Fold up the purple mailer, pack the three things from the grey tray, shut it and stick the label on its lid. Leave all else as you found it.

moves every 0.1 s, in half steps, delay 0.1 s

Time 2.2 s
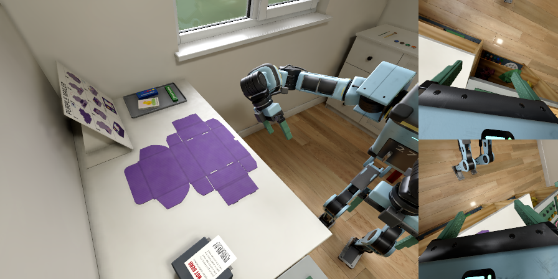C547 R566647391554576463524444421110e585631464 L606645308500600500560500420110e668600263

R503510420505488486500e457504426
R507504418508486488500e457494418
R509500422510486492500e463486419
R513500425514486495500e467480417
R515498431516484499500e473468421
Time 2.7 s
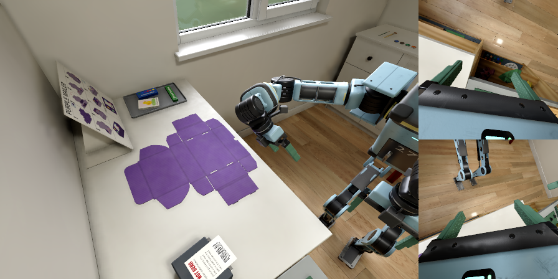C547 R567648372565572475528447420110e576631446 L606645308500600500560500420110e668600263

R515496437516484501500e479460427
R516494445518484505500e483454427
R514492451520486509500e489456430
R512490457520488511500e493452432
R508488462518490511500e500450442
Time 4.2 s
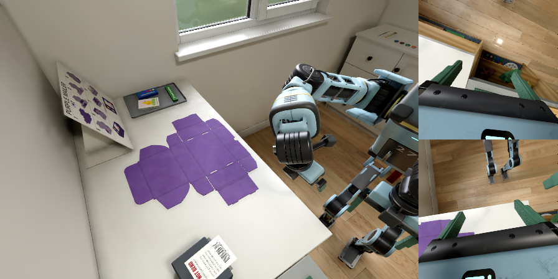C547 R571639346545586524552497415110e575597403 L606645308500600500560500420110e668600263

R498496498504500504500
hold
hold
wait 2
B500498500
B501495500
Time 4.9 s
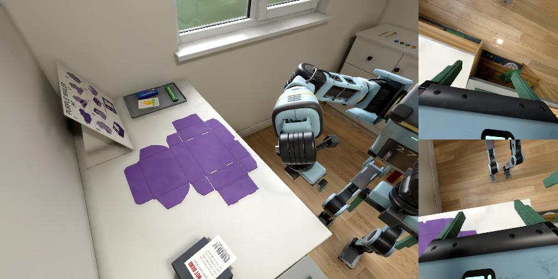C547 R570638346543586526552500415110e576596402 L606645309500600500560500420110e668600263

B502492500
R498500502 B503489500
B503486499
B503483499
B504480499
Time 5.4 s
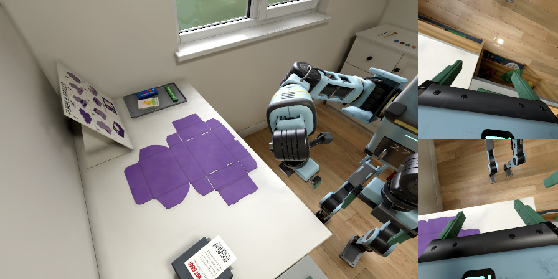C547 R566638350543586526552500415110e570596407 L601645312500600501560500420110e663600268

B504478500
B505476500
B505474499
B506471499
B506469499
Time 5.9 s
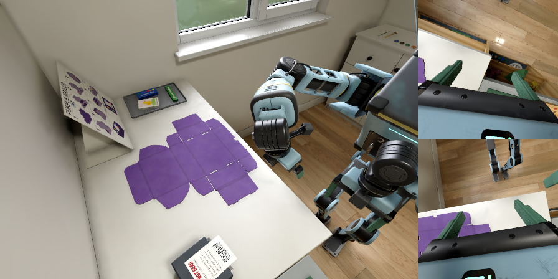C547 R558638358543586526552500414110e563596414 L593645320500600501560500420110e655600275

B507467499
B507466499
B507464499
B507463499
B508462499
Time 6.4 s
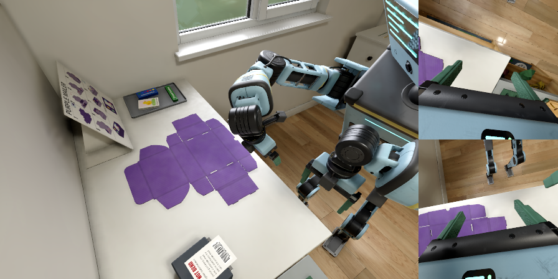C547 R544638370543586526551500414110e549596427 L579645333500600501559500419110e641600287

B508461499
B508460499
B508460499
B508460499
B508460498
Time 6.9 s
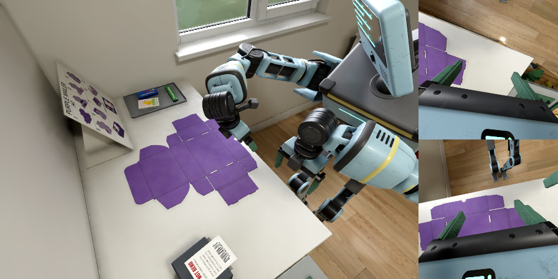C547 R526638387543586526551500414110e530596445 L561645350500600500559500419110e621600305

B508461498
B508461499
B508462499
B508463499
B507464499
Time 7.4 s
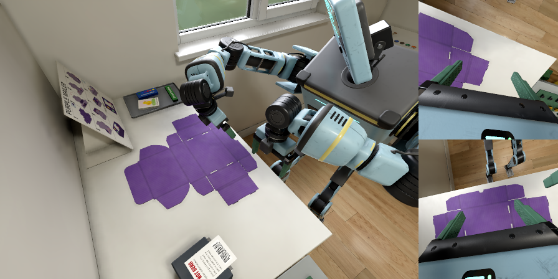C547 R511638401543586526551500414110e517596457 L546645363500600500559500419110e608600317

B507465499
B507467499
B506469499
B506471499
B506472499
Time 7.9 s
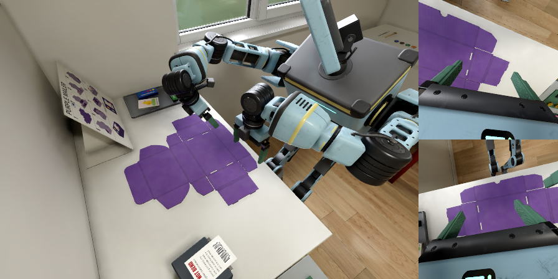C547 R497638414543586525550500414110e503596470 L532645376500600500558500419110e593600330

B505475500
B504478500
B504480499
B504483499
B503485500
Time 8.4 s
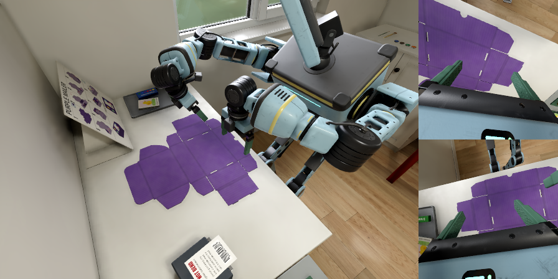C547 R487638424543586525550500413110e492596481 L521645386500600500558500419110e582600340

B502488500
B502491500
B501495499
B500498500
hold
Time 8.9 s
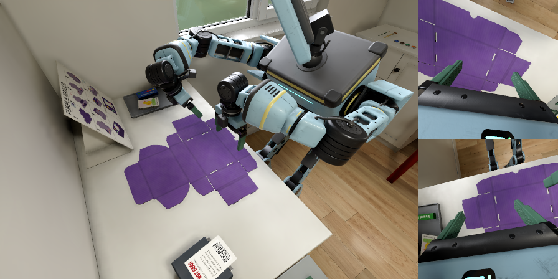C547 R483638428544586525550500413110e489596484 L517645390500600500558500418110e579600343

hold
hold
hold
R502504496500500500474 L502506512500488500460
R504510492 L507512524500472502460
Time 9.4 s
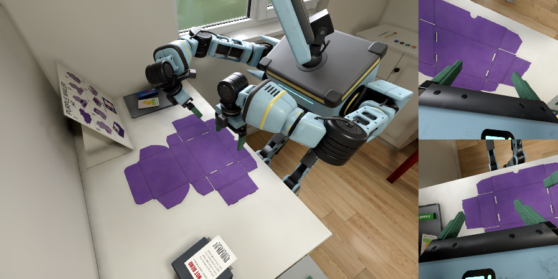C547 R483638428544586525550500413109e489596484 L517645390500600500559500419110e579600343

R507522484 L512520542500452504460
R511530478 L514524553500436504460
R513538471500502500500 L515528561502428504467
R515544467 L515528561502428504500
R515548465 L516530559502428504500e485492525
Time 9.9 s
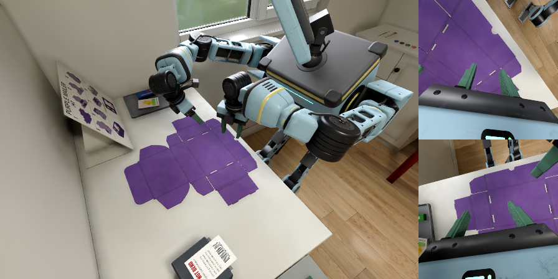C547 R486647421544586525549500413084e489600478 L521652404497600500594503466046e576601347

R515546467 L517528561502428506500e485490527
R511544478498502500500 L515528561500428506500e481488535
R505542486 L511530564500428504500
R502538494 L493532566502436504500
R500530498 L479530565502446504500
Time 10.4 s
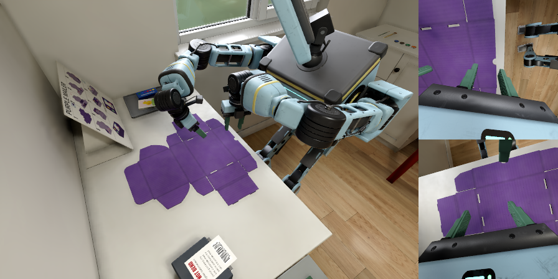C547 R488658415544586524548500413084e489606474 L524660422494600497595507530046e570599358

R500520500 L478524551502462502500
R500512500 L483514533500478502500
L493506514500490502500
L498502504
hold
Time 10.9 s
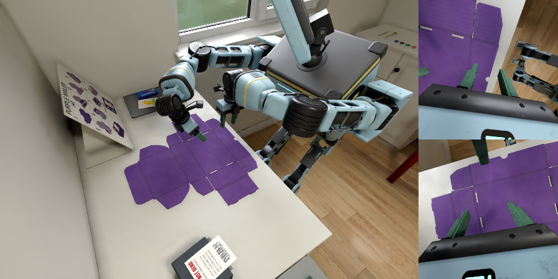C547 R488661415544587524548500413084e489607474 L520664429493600496587508549046e565600367

hold
R500518500e502500498
R500536500
R500544500
R500544500
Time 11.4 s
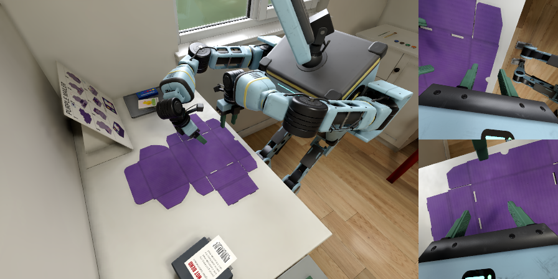C547 R488668415544586524548500413084e488609473 L520664429493600496587508548046e566600366

R500536500500500502500
R500526500
hold
hold
R500506500
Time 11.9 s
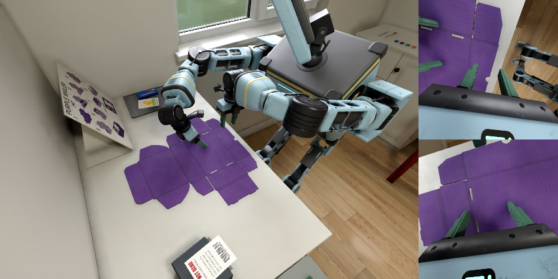C547 R488673415544587524549500413083e488612473 L520664429493600496587508548046e566600366

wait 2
R500506500502500500500 Le498510498
Le496526494
Le494534494
R498506504 L496502504
R492506512 L492504510e492518510
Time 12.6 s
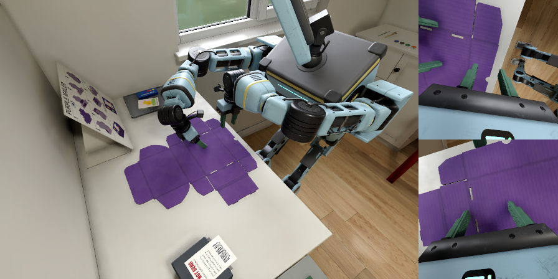C547 R488672415544587524549500413084e488612473 L520664429493600496587508548046e565605366

R491506518 L492508512e492516512
R489506520 Le498504504
R491506514
hold
R498506504
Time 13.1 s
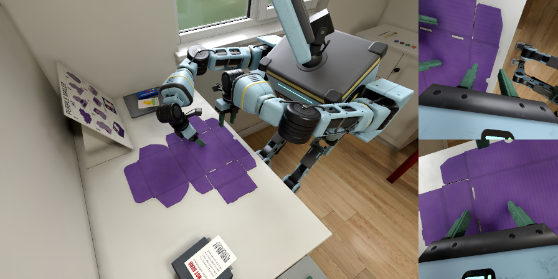C547 R486672418544587524549499413084e487612476 L519665431493600496587508548046e564607367

hold
hold
R500510504 L500510500
R500516502 L498528498
R500518502 L498542496500498498500
L498546498
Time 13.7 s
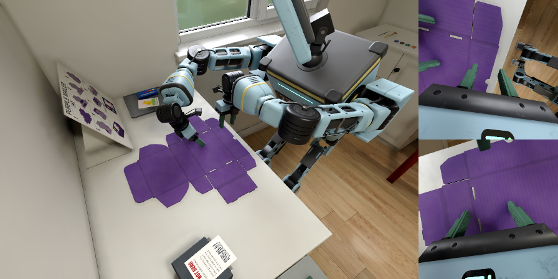C547 R486673418544587524549499413084e487612476 L519667431493600496587508548046e563608367

L498540500
L498530500
L500518498
hold
hold
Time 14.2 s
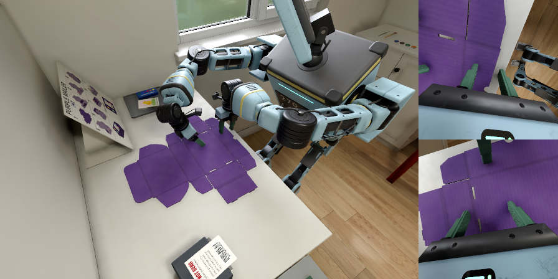C547 R486673418544587524549499413084e487612476 L519675431494600497587507549045e563613367

L498510498
L498506498
L490504492
L482504489
L477504485
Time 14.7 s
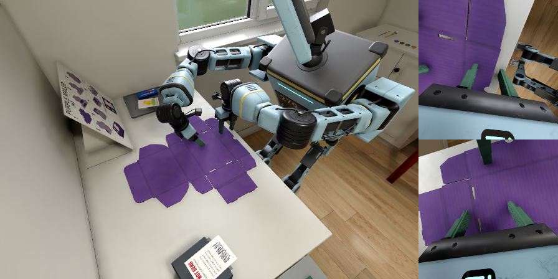C547 R486673418544587524549499413084e487612476 L518675431494600497587507549047e563613367

L479502487498500502500
L486492491496500504500
L488480492494500508500
R500518502 L488470492491500516500
L486464491489498522500
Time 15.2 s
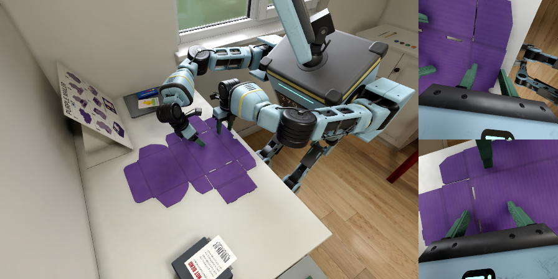C547 R486673418544587524549499413084e488612476 L516672429491599495587510548048e563610367

L482460489487498527500
L475460487485500527500e504470504
L478466489485500525500e502492500
L475470487487500523500e498504502
L469476481489500520500e500498500
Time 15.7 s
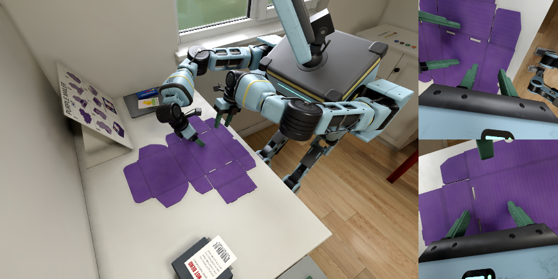C547 R486673418544587524549499413084e487612476 L512664427471594484582533546046e564605368

L463482479489500520500e500504498
L455488476487500523500
L451494474487500523500
L453502474487500523500
L461516476489500520500e496516500
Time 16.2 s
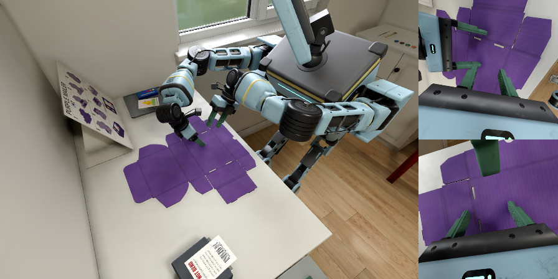C547 R486673418544587524549499413084e487613476 L501659421451583472572556541046e564605368

L469524481491500516500e494524500
L477524487492500512500
L496504500498500504500
L518476511504500494500
L539450520513502475500
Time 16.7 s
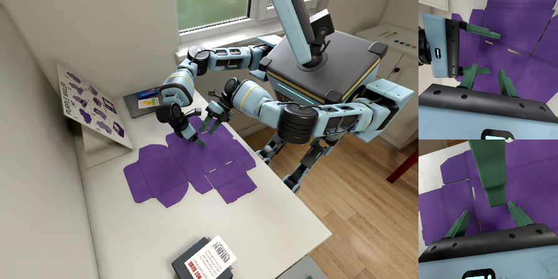C547 R486673418544587524549499413084e487613476 L495663418443575468566566537046e563608368

L553440522518506461500
L560454500514524461500
L563478471505546468500
L562496451499560474500
L564502445497568478500
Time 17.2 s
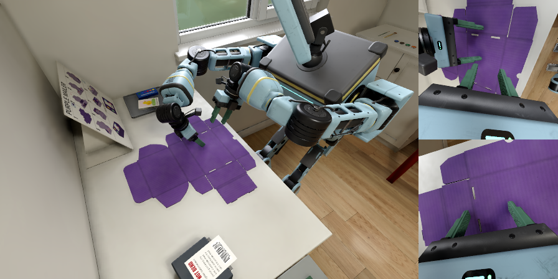C547 R486673418544587524549499413084e487613476 L510651418462591483587542528046e568603359

L568506441495570478500
L570506439495570480500
L570506439495572480500
L570506439495572478500
L569506437493572478500
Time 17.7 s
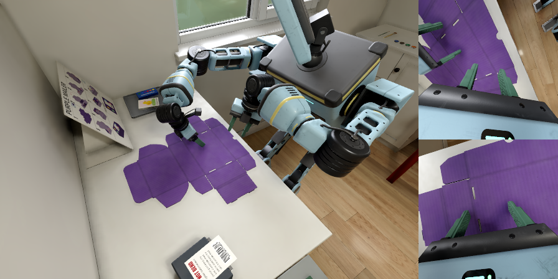C547 R486673418544587524549499413084e487613476 L528651403474596501591525467046e583607337

L569506437493572478500
L565512437495568480500
L560522442497560482500
L540546454497540486500
L519566467498520492500
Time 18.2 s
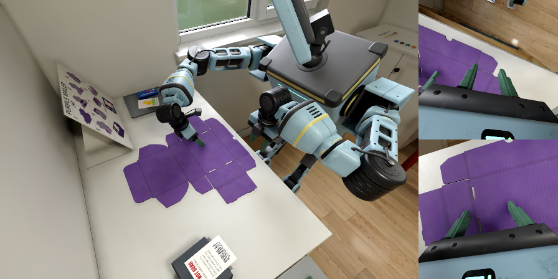C547 R486673418544587524549499413084e487613476 L546654387493600507557510418046e598613324

L505560482498508496500
L502540490
L498520496500500500500
hold
hold
